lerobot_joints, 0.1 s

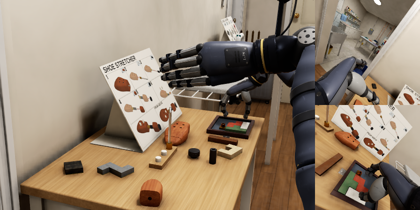R joints -38 30 67 116 57 -78 -8, 242 -605 65, 0 -1 -100, 91 -41 0, 56, tips 16 11 125, 24 83 126, 7 82 125, -10 40 66, -22 39 59. L joints 56 23 -42 136 20 -89 117, 497 -3 371, 42 -83 -36, -90 -43 -7, 96, tips 15 12 123, 21 -106 124, 4 -106 125, -13 -107 122, -28 -104 102. Torso joints 683. Base. Camera 600 750 518, -5 -95 -30, -100 5 2
{"right_j1.pos": -37.9, "right_j2.pos": 30.5, "right_j3.pos": 67.1, "right_j4.pos": 116.4, "right_j5.pos": 57.4, "right_j6.pos": -78.1, "right_j7.pos": -8.0, "right_grip.pos": 59, "right_thumb_x.pos": 15.6, "right_thumb_y.pos": 11.0, "right_thumb_z.pos": 124.7, "right_index_x.pos": 23.9, "right_index_y.pos": 82.5, "right_index_z.pos": 125.5, "right_middle_x.pos": 6.8, "right_middle_y.pos": 82.3, "right_middle_z.pos": 125.4, "right_ring_x.pos": -9.5, "right_ring_y.pos": 40.1, "right_ring_z.pos": 65.6, "right_little_x.pos": -21.6, "right_little_y.pos": 39.1, "right_little_z.pos": 59.1, "left_j1.pos": 56.5, "left_j2.pos": 23.3, "left_j3.pos": -42.0, "left_j4.pos": 136.2, "left_j5.pos": 20.2, "left_j6.pos": -89.1, "left_j7.pos": 117.4, "left_grip.pos": 100, "left_thumb_x.pos": 15.0, "left_thumb_y.pos": 12.0, "left_thumb_z.pos": 123.1, "left_index_x.pos": 21.1, "left_index_y.pos": -105.6, "left_index_z.pos": 124.2, "left_middle_x.pos": 4.0, "left_middle_y.pos": -106.2, "left_middle_z.pos": 125.3, "left_ring_x.pos": -12.6, "left_ring_y.pos": -106.9, "left_ring_z.pos": 121.5, "left_little_x.pos": -28.1, "left_little_y.pos": -104.4, "left_little_z.pos": 102.2, "t1.pos": 683.3, "forward.pos": 0.0, "left.pos": 0.0, "turn_left.pos": 0.0}

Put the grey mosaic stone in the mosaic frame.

{"right_j1.pos": -37.6, "right_j2.pos": 31.3, "right_j3.pos": 67.1, "right_j4.pos": 116.8, "right_j5.pos": 57.3, "right_j6.pos": -78.9, "right_j7.pos": -6.9, "right_grip.pos": 70, "right_thumb_x.pos": 14.6, "right_thumb_y.pos": 2.0, "right_thumb_z.pos": 124.7, "right_index_x.pos": 23.9, "right_index_y.pos": 91.5, "right_index_z.pos": 125.5, "right_middle_x.pos": 6.8, "right_middle_y.pos": 91.3, "right_middle_z.pos": 125.4, "right_ring_x.pos": -9.6, "right_ring_y.pos": 40.2, "right_ring_z.pos": 65.1, "right_little_x.pos": -21.4, "right_little_y.pos": 39.1, "right_little_z.pos": 59.1, "left_j1.pos": 56.5, "left_j2.pos": 23.4, "left_j3.pos": -42.0, "left_j4.pos": 136.1, "left_j5.pos": 20.2, "left_j6.pos": -89.1, "left_j7.pos": 117.4, "left_grip.pos": 100, "left_thumb_x.pos": 15.0, "left_thumb_y.pos": 12.0, "left_thumb_z.pos": 123.1, "left_index_x.pos": 21.1, "left_index_y.pos": -105.6, "left_index_z.pos": 124.2, "left_middle_x.pos": 4.0, "left_middle_y.pos": -106.2, "left_middle_z.pos": 125.3, "left_ring_x.pos": -12.6, "left_ring_y.pos": -106.9, "left_ring_z.pos": 121.5, "left_little_x.pos": -28.2, "left_little_y.pos": -104.4, "left_little_z.pos": 102.2, "t1.pos": 683.3, "forward.pos": 0.2, "left.pos": -0.1, "turn_left.pos": 0.0}
